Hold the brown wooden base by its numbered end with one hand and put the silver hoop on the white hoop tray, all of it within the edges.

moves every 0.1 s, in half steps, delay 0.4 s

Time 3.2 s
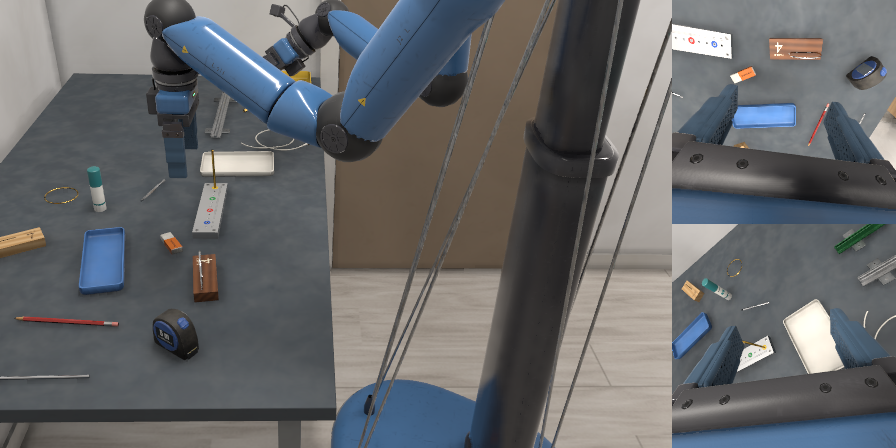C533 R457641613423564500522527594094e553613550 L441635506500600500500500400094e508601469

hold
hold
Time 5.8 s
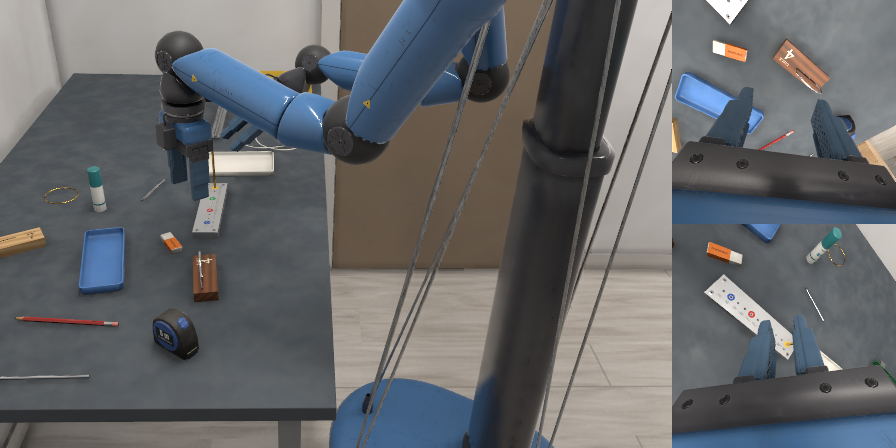C533 R451655563427568487438443554022e571610549 L442651509499600496564498423064e511602470

R514512455524472505500 L502514504499480503500
R516512455526472505500 L502516504501480502500
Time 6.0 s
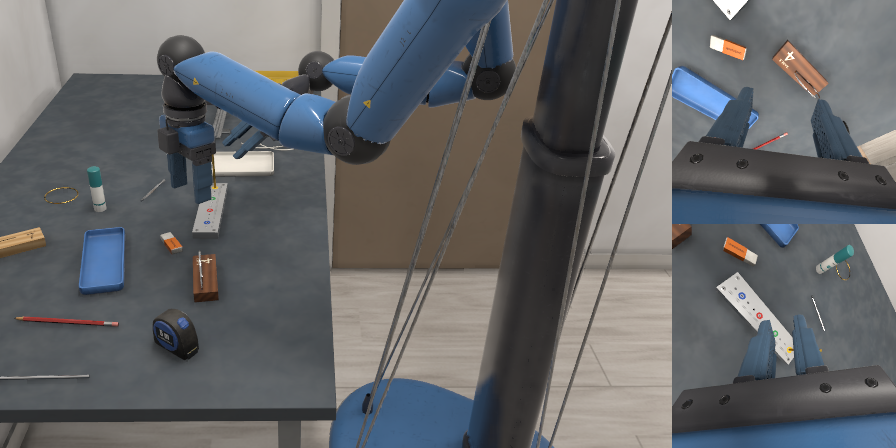C533 R453656558427567486434437541022e574609550 L442653509499600496569498428064e511602470

R517514456526472505500 L503516501500480500500
R515514457524472505500 L501514502498480501500
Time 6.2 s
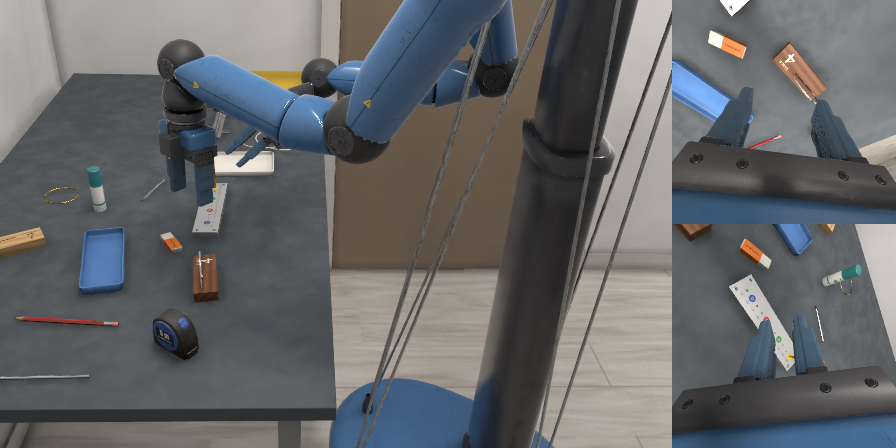C533 R455658553428567485432432527022e576608552 L442654509499600495575497434064e511602471

R515514457525472507500 L502514504498480501500
R515514457525472507500 L502516504500480500500
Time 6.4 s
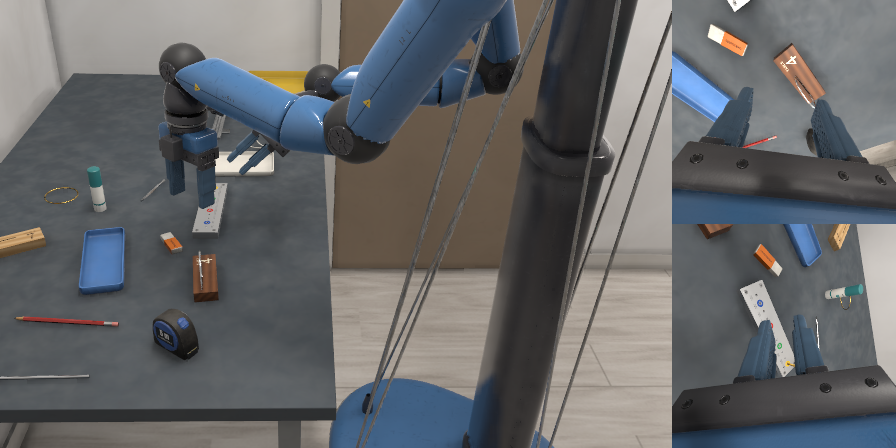C533 R457660548428567484431429513022e578608554 L442656510499600495580498440064e511602471

R515512457523472508500 L502516504500482500500
R513512458523472508500 L501514502499482503500
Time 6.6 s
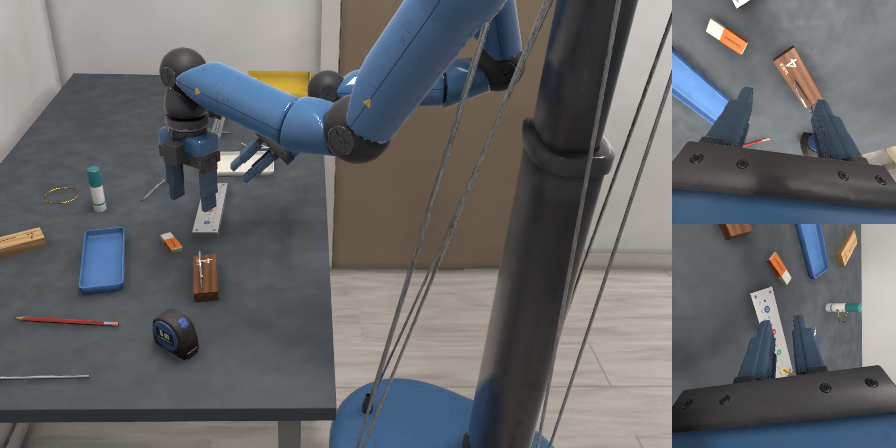C533 R459661543428567483432427498022e579607557 L443658510499600495584498446064e511602471

R512514456524472505500 L503514501499480503500
R510512455525472507500 L503516503500480500500
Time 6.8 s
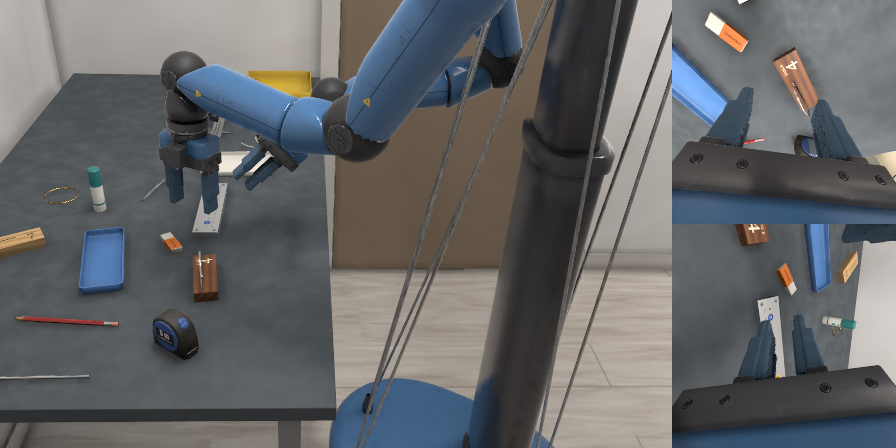C533 R460663538428567481435426483022e580607560 L443660510499600494588498453064e511602471

R509512458525470507500 L502516504500480500500
R509514458523470508500 L501514502498480501500
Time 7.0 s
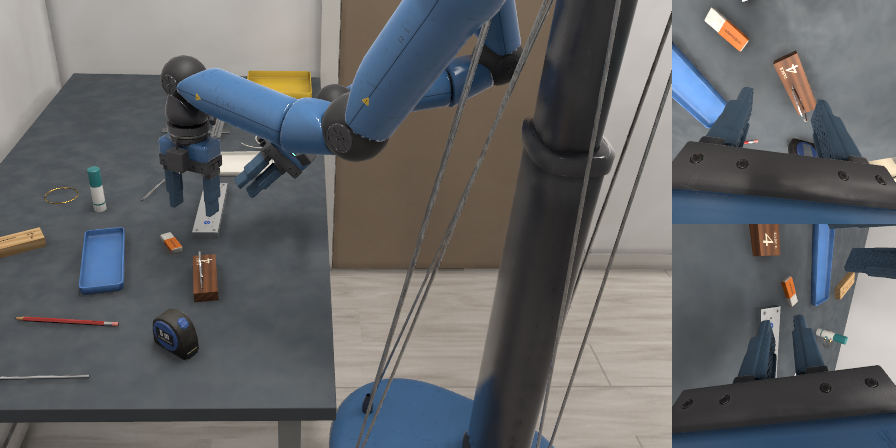C533 R462664534428566480440426470022e580607563 L443661511500600494592498460064e511602472

R506514457523472508500 L501514502498480501500
R503514455523472508500 L503516503500480500500
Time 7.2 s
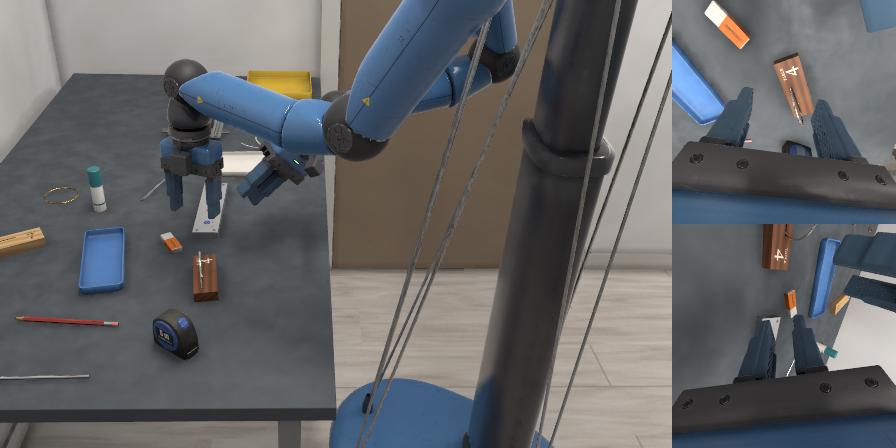C533 R463666529429567478446428457022e579607566 L443663511499600493594498467064e511602472

R501514454523472510500 L503516503501480502500
R501514454523472510500 L503514501499480503500
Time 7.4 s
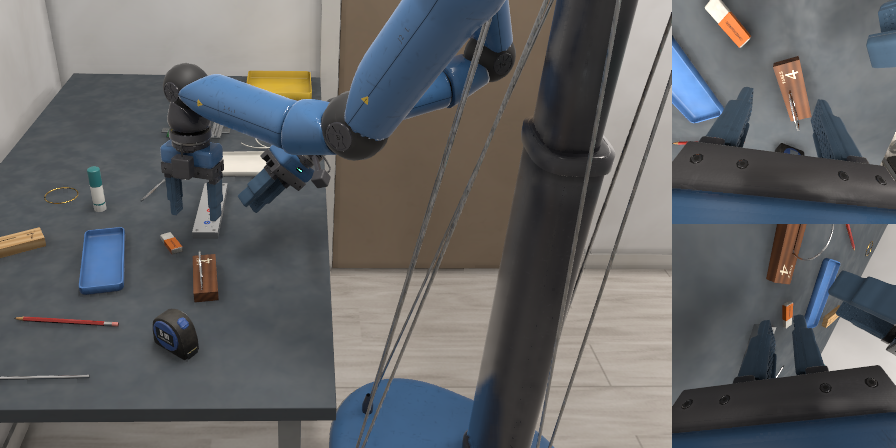C533 R464667524429566476454431444022e577607568 L443665511500600493597498475064e510602472

R496514452523472510500 L501514502498480501500
R493514451525472509500 L502516504500480500500
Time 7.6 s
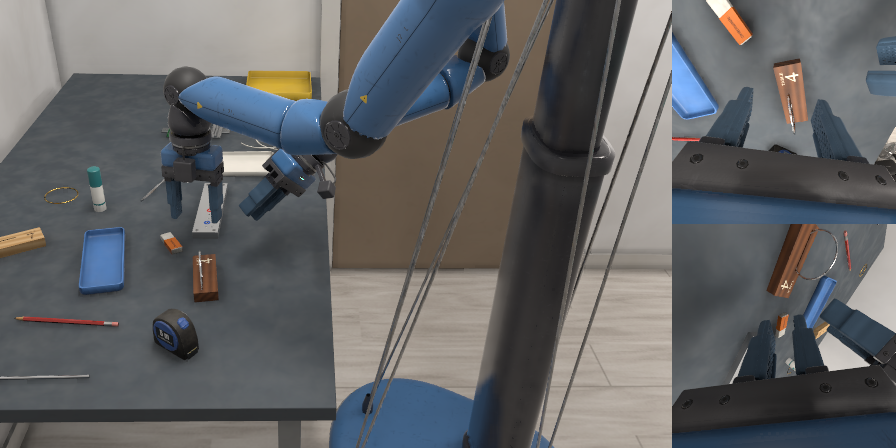C533 R465669519429566475463435434022e575608570 L443667512500600492598498482064e510601473

R490514450525472507500 L502516504500480500500
R488516449523472508500 L501514502500482500500
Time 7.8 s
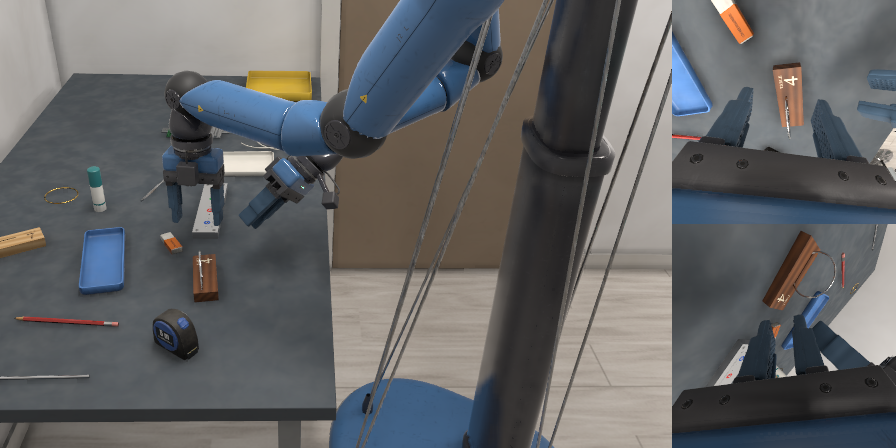C533 R465671514429566473473440424022e572608571 L444668512500600492600499490064e510601473

R483516447523472510500 L501512502499482503500
R481516447523474510500 L503512501499482503500
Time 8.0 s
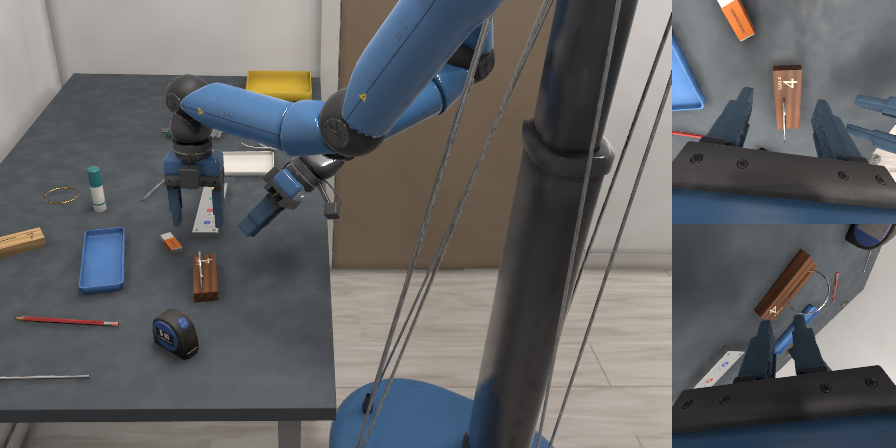C533 R464672509430565472484447417022e568609571 L444670512501600492600499498064e509601473

R482512456519478510500 L503510503500488500500
R486510467514484507500 L501506502500492500500
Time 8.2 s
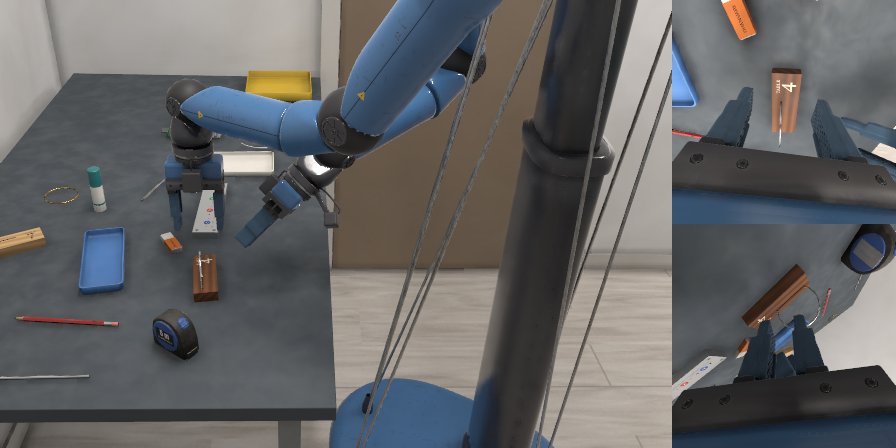C533 R463674503431566471495455411022e564611569 L444672512502600492600499506064e509600474

R492504481508492503500 L500502500
R498500494
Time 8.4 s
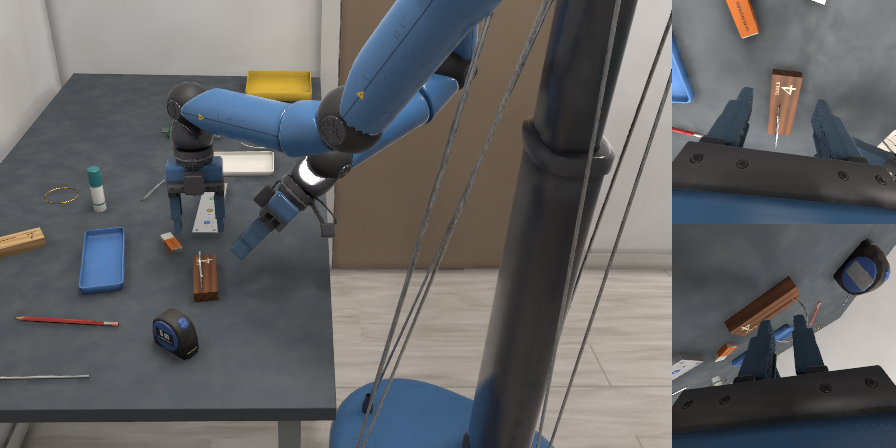C533 R461676497431565469507464407022e559612567 L444674513501600491599500513064e509600474

hold
hold
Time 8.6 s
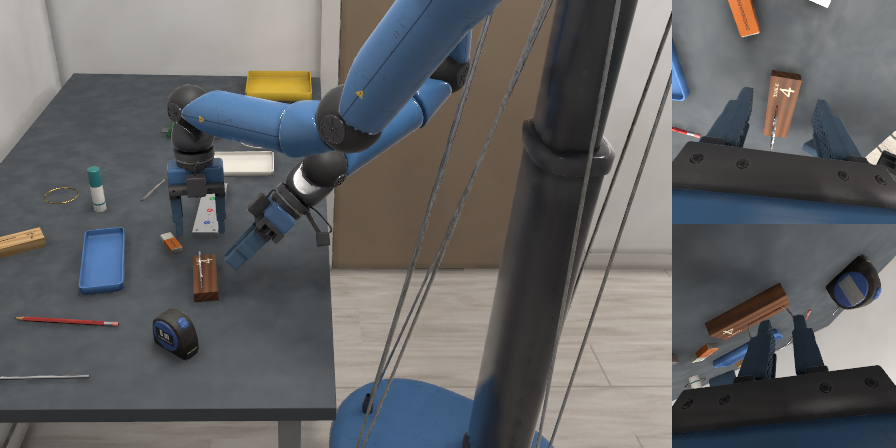C533 R459677492431565468515470406022e555612563 L444675513502600491599500517064e508600474

R493502499 L502508499
R486506497 L502520499
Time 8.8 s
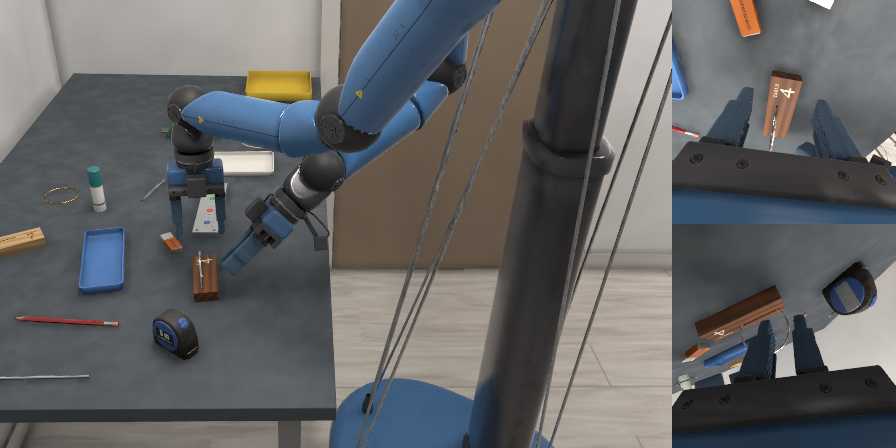C533 R458678491431565469517473405022e553613562 L444675513502600491598500518064e508600474

R478510494499500498500 L502532499497500499500
R475512491 L501540497
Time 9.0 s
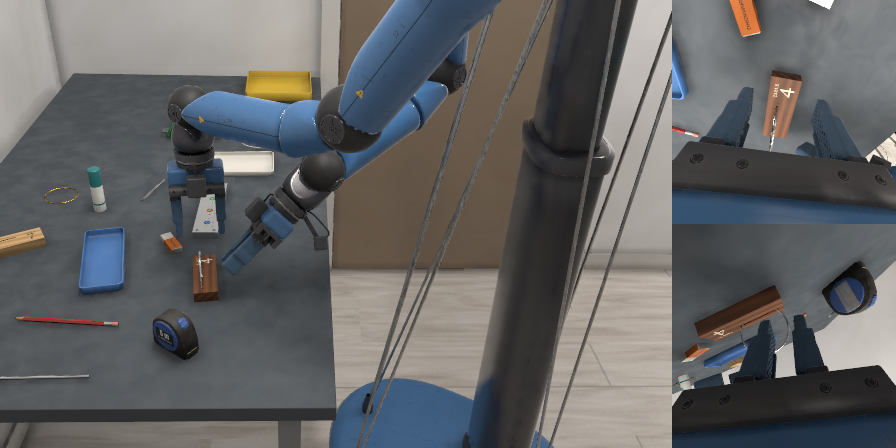C533 R459678491431565468517473405022e553613562 L444675513502600491598500518064e508600474

R472512490 L501542497
R475512491 L501538497
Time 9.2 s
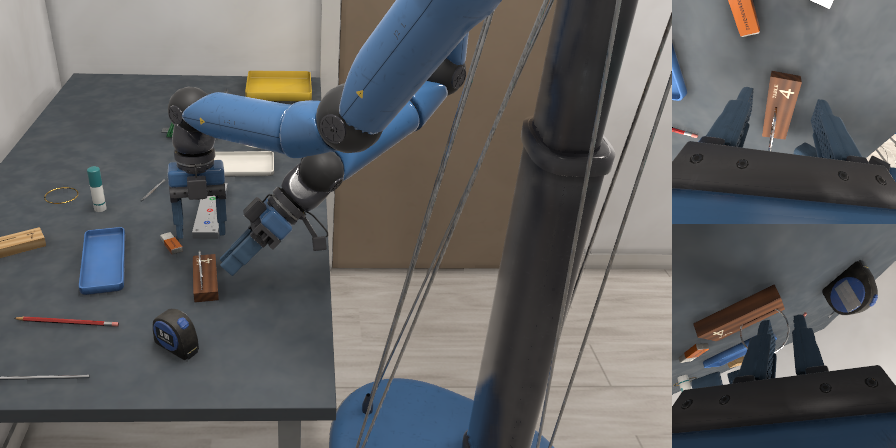C533 R457678491431565468517472405022e553613561 L445676513501600491598500518064e508600474

R480510493 L501534497
R482508492500500500478 L502528499500500500460
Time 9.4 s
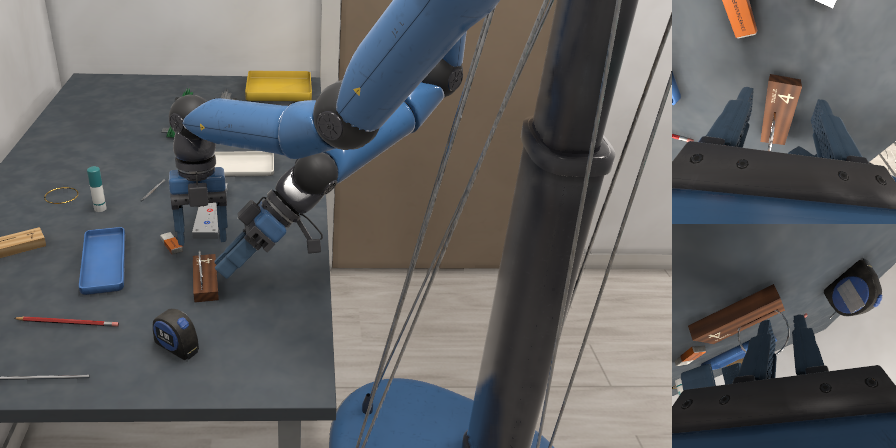C533 R455679490431566468517472406022e551613560 L445680513502599490598500518064e507599475

R487508494 L502520499500500500460
R490504497 L500512500500500500460
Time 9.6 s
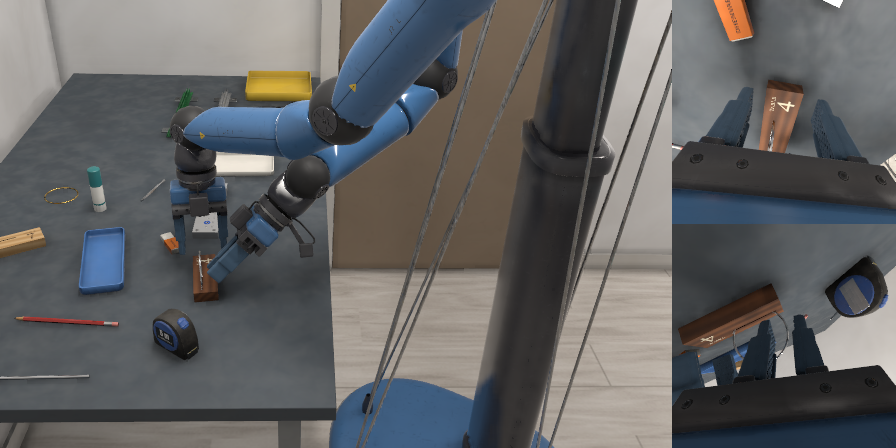C533 R452681489432566468517472406022e549613557 L445685512502599490598500518064e506598476

R496502500
L500500500
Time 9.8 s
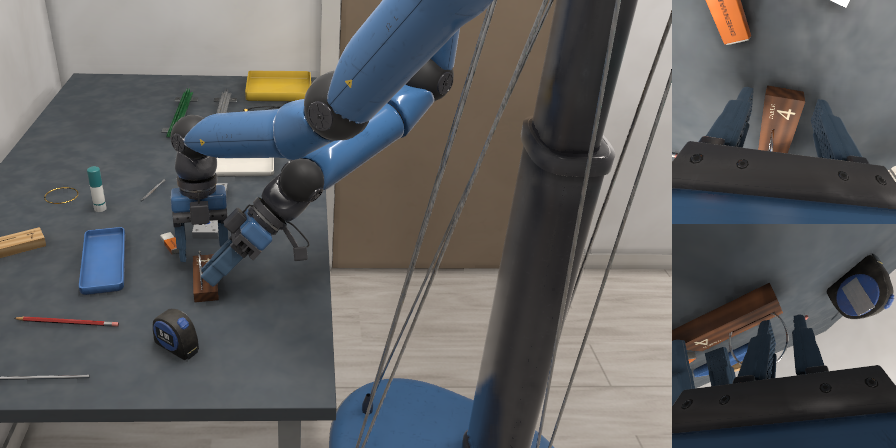C533 R450682488432566468517472406022e546613555 L445689512502599490598500518064e504597477

L500498500500500500460
L500500500500500500460
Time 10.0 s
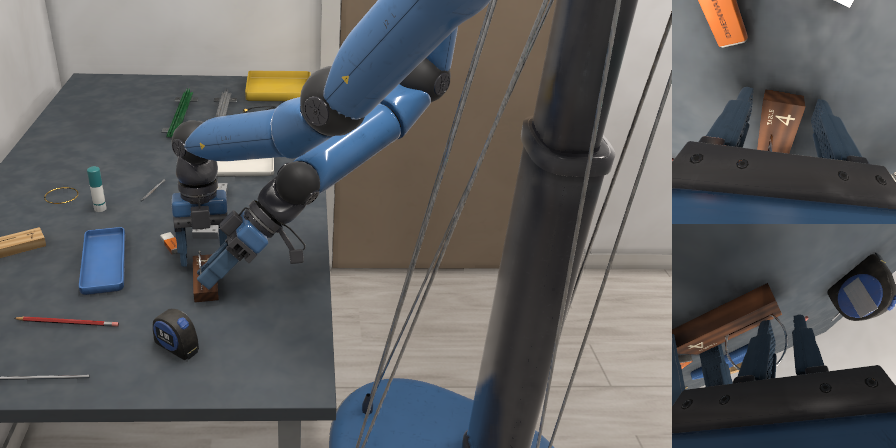C533 R448683487432566468517472406015e545613554 L445691512502599490598500518064e503595478

L500500500500500500490
L500500500500500500490
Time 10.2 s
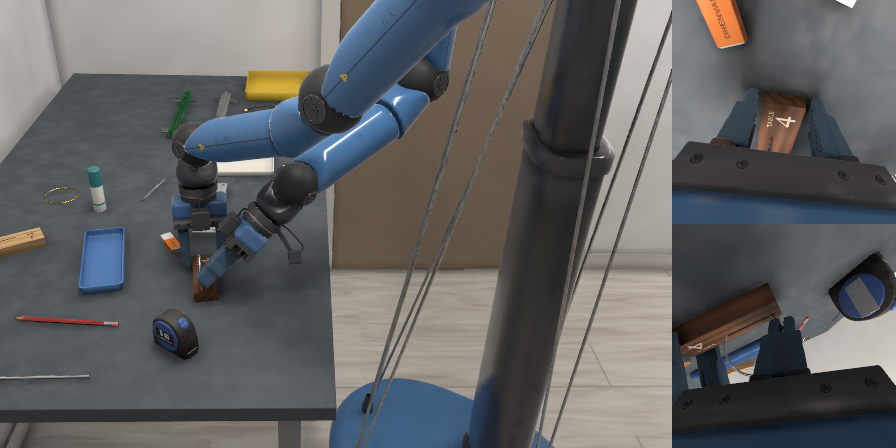C533 R448683487432566468517472406003e544613553 L445691512502599490598499518046e502595479

L500500500500500500490
hold
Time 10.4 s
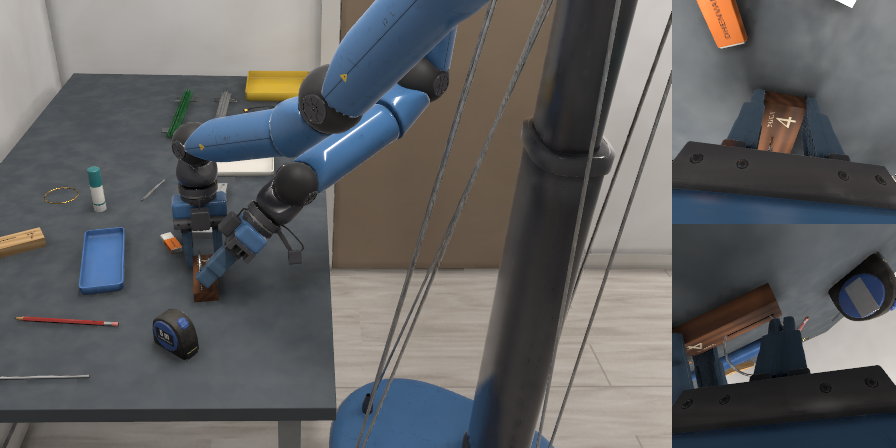C533 R448683487432566468517472406002e544613553 L445691512502599490598499518041e502595479

hold
R502494499
R501490497
R500484496
R502476495
R504476494
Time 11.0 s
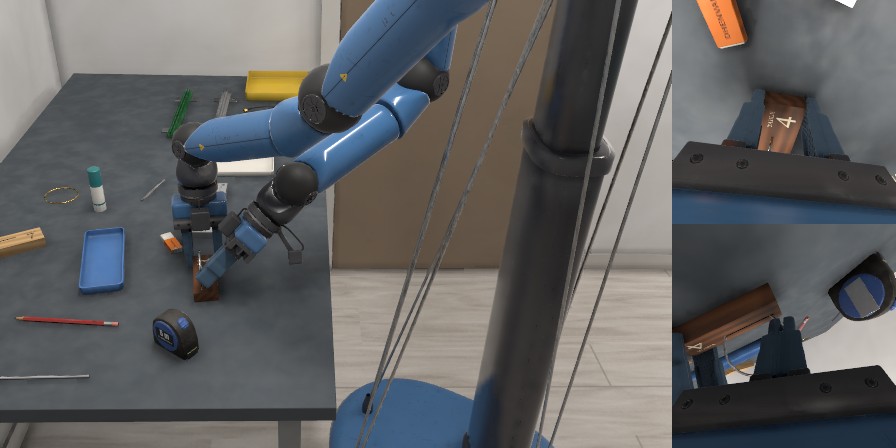C533 R448683487432566468517472406002e544613553 L445691512502599490598499518041e502595479

R508478493
R517480495499502498500
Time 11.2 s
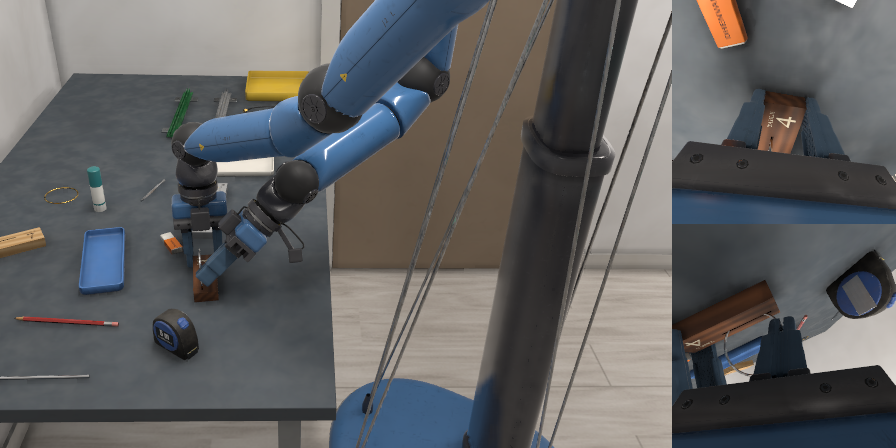C533 R448682487432566468517472405002e544613554 L445691512502599490598499518041e502595479

R530482501496504495500
R542484507493510492500
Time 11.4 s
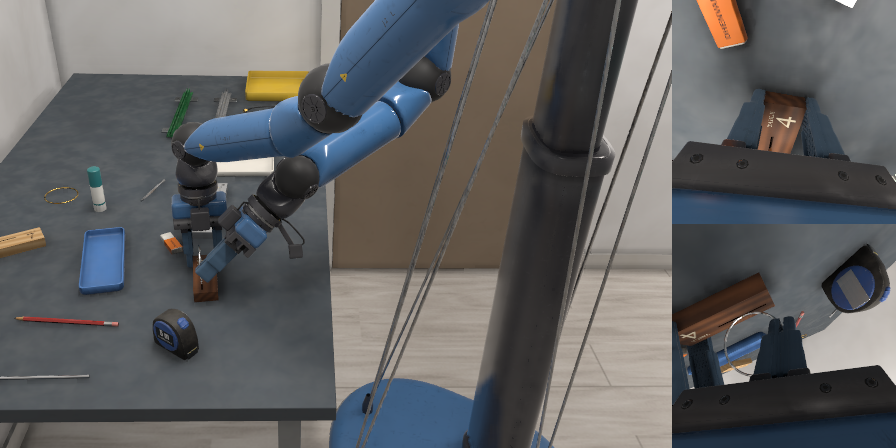C533 R448679486432566468517472405002e545613554 L445691512502599490598499518041e502595479

R550484512490516487500
R550482523489522483500
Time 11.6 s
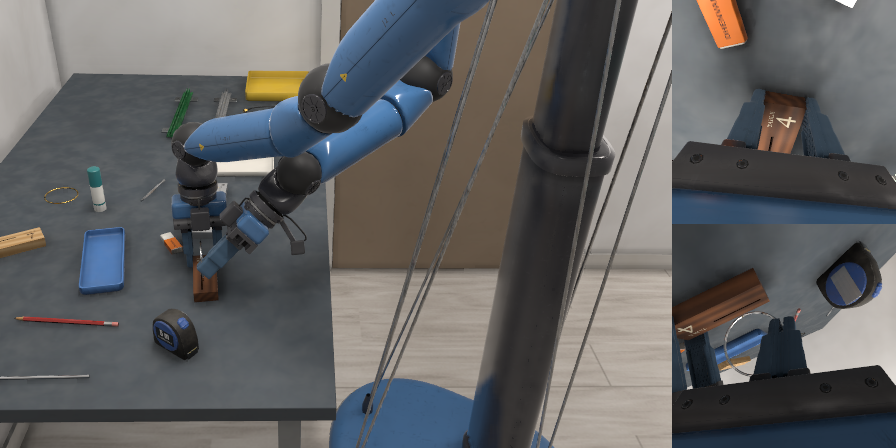C533 R449677485432566468517472405002e546613555 L445691512502599490598499518041e502595479

R546482533488524481500
R536484546487526479500
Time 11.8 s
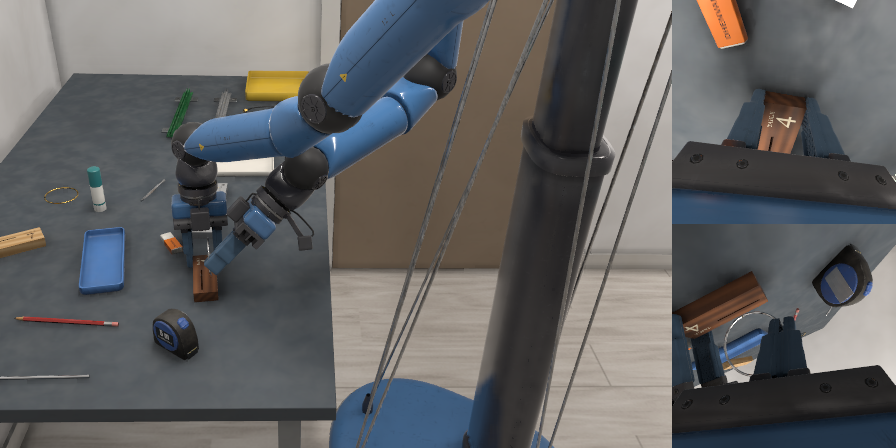C533 R453675486433567469514470406002e548613557 L445691512502599490598499518041e502595479

R526486559488528481500
R518488570491528482500
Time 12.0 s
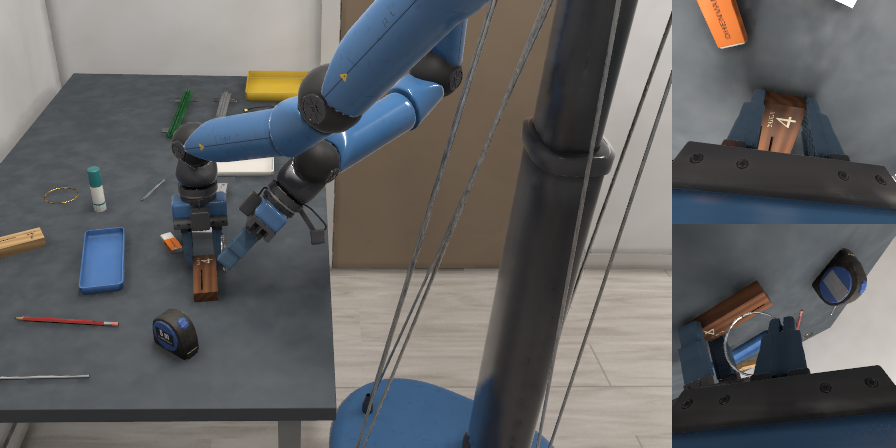C533 R459673488434570471505465406002e551613560 L445691512502599490598499518041e502595479

R510490578491528482500
R500490584491530482500
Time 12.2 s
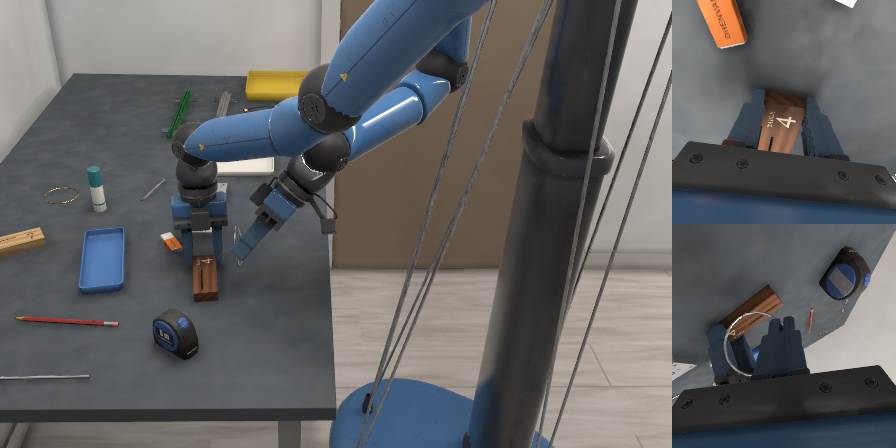C533 R464671492437573474493461408002e554612563 L445691512502599490598499518041e502595479

R495492588491530482500
R490494593491530484500
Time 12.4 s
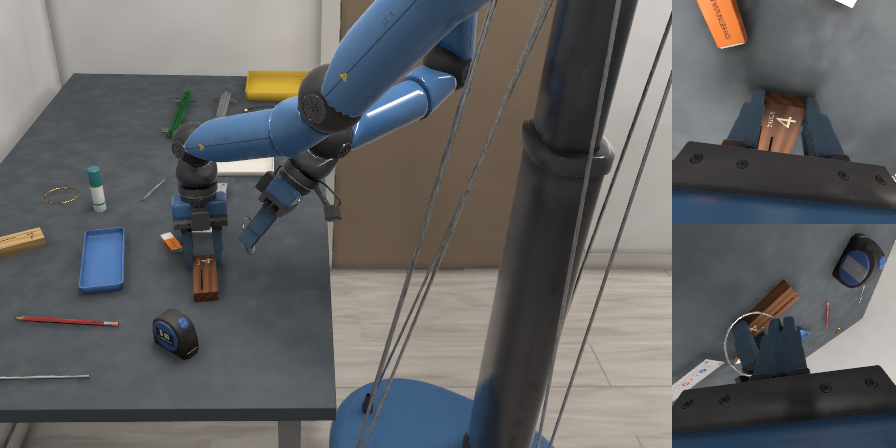C533 R467669499440577477480458411002e558612567 L445691512502599490598499518041e502595479

R487496596491530484500
R485498597491530484500
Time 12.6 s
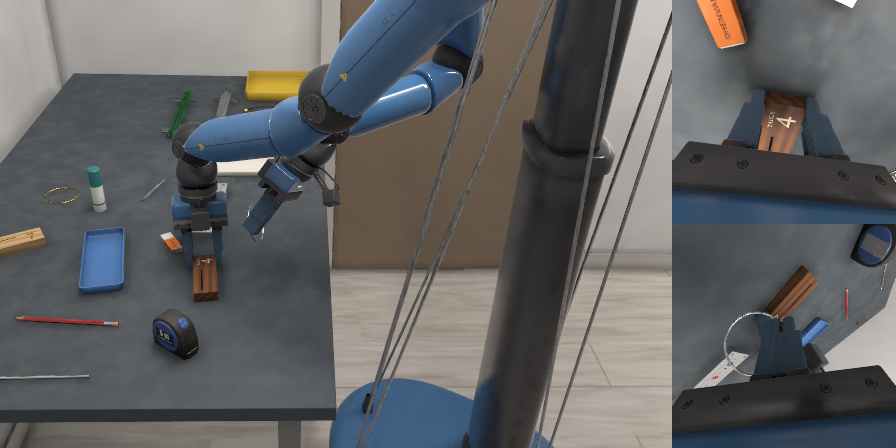C533 R467668508443580480468456416002e562611568 L445691512502599490598499518041e502595479

R483500596492532486500
R482502594492532486500
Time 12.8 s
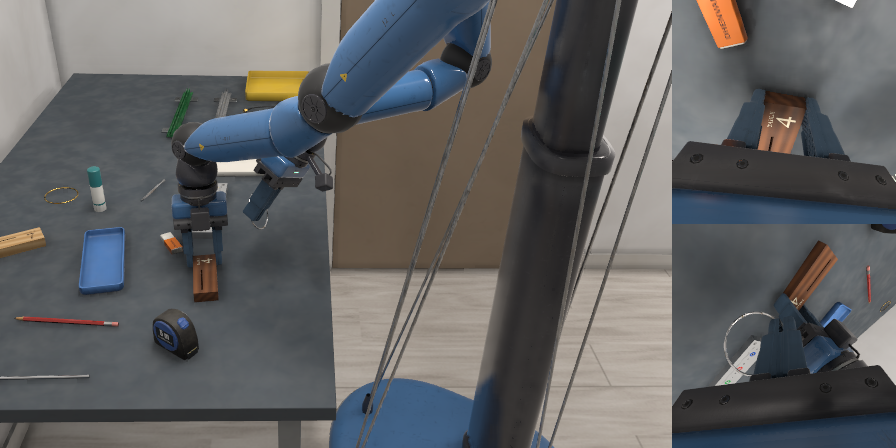C533 R466667518447583483455456422002e566610567 L445691512502599490598499518041e502595479

R482502594490530485500
R481504592488530486500
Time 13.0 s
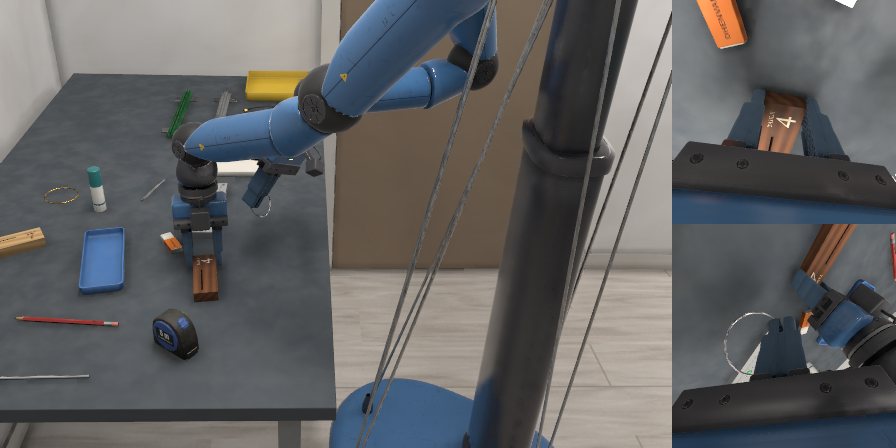C533 R465667529451586486444456429002e569610565 L445691512502599490598499518041e502595479

R482504587488530487500
R482504583488530487500
